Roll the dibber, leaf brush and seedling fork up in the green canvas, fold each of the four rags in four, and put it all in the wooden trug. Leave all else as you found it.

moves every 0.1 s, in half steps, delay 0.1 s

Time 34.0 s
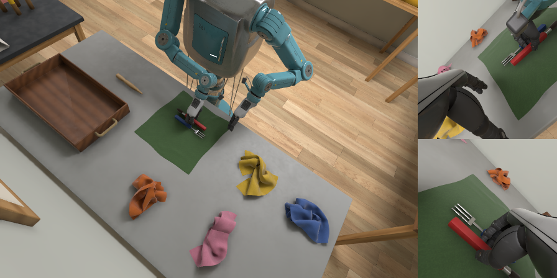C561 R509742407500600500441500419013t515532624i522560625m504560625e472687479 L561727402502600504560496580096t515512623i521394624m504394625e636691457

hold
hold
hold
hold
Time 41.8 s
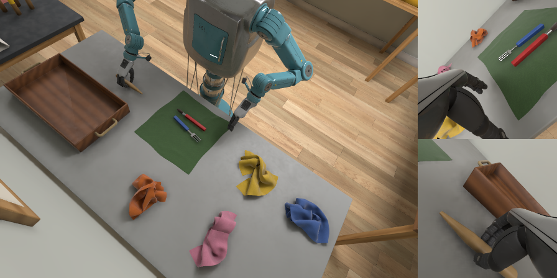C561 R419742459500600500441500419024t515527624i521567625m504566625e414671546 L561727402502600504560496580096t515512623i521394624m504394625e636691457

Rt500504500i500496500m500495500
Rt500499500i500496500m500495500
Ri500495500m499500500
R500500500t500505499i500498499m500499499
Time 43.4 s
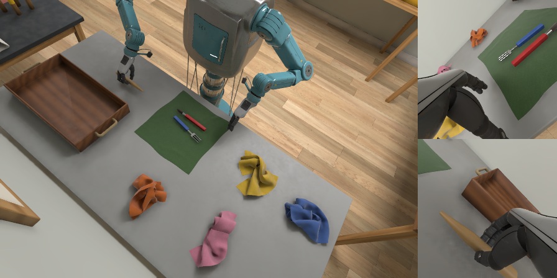C561 R422734457500600500441500419017t516530624i522562625m504562625e413669546 L561727402502600504560496580096t515512623i521394624m504394625e636691457

R541478474
R552484465
R561488461
R572488452
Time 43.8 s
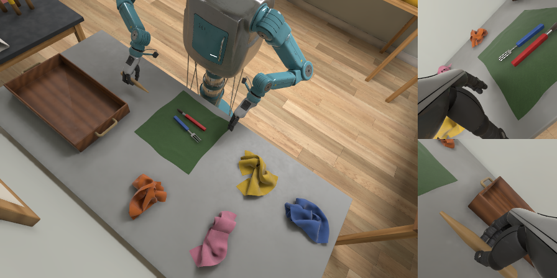C561 R431729452500600500441500419017t516530624i522562625m504562625e413670539 L561727402502600504560496580096t515512623i521394624m504394625e636691457

R580488446e521526419
R585490443e527524411
R588492440e537526406
R591496441e545528408
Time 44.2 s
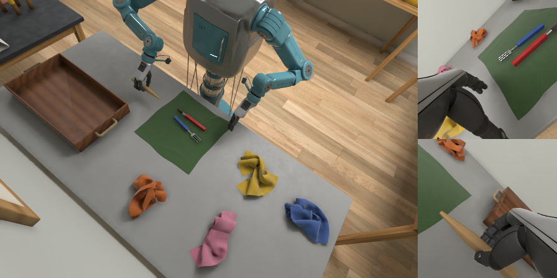C561 R447727441500600500441500419017t516530624i522562625m504562625e418675523 L561727402502600504560496580096t515512623i521394624m504394625e636691457

R591498441e552524410
R591500441e557518413
R591500441e564516416
R591502441500502500500e570514421
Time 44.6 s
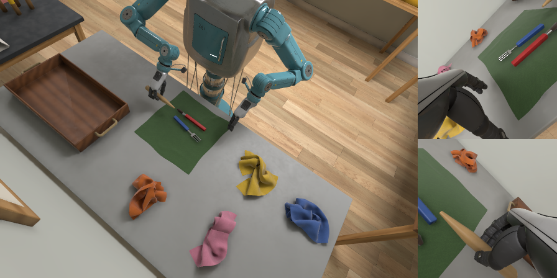C561 R466727428500600500441500419017t516530624i522562625m504562625e428680504 L561726402502600504560496580096t515512623i521394624m504394625e636691457

R589504439e576510424
R586506441e579504432
R581506445497502500500e578502440
R573508451e571494448
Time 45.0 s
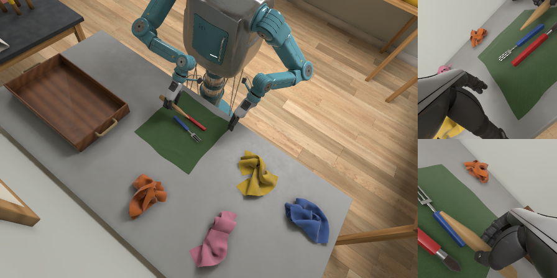C561 R485728416500600501440500420017t516530624i522562625m504562625e444682488 L561726402502600504560496580096t515512623i521394624m504394625e636691457

R566510457e561480451
R552508463500502500500e551480461
R541510471e547490472
R531516478
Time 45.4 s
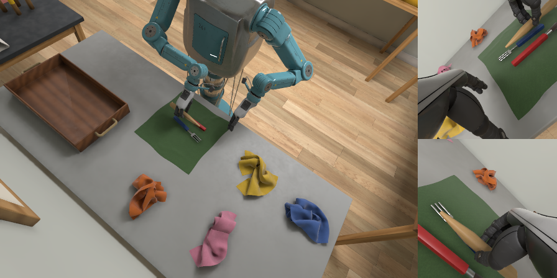C561 R497730407500600500438500421017t516530624i522562625m504562625e458679478 L561727402502600504560496580096t515512623i521394624m504394625e636691457

R524522482499502498500
R519528485
R514526489498502501500
R508516494
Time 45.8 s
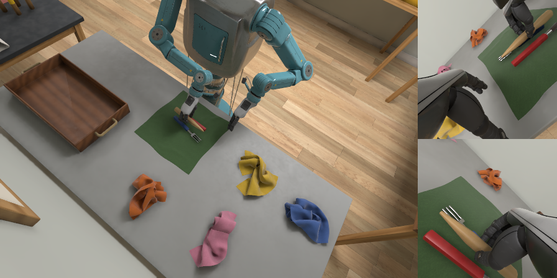C561 R502735404500600500437500422017t516530624i522562625m504562625e465680475 L561727402502600504560496580096t515512623i521394624m504394625e636691457

R504506499
hold
R498500501
hold
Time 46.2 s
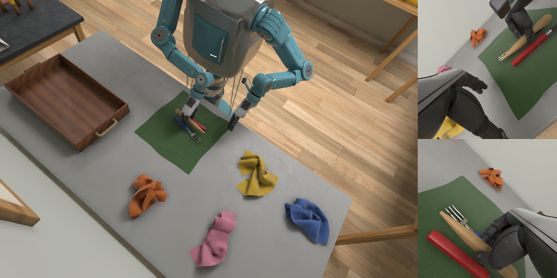C561 R503736403500600500437500422017t516530624i522562625m504562625e468681475 L561727402502600504560496580096t515512623i521394624m504394625e636691457

hold
R500500500
R499504498
R499510498
R499512498
R499512498500502497500
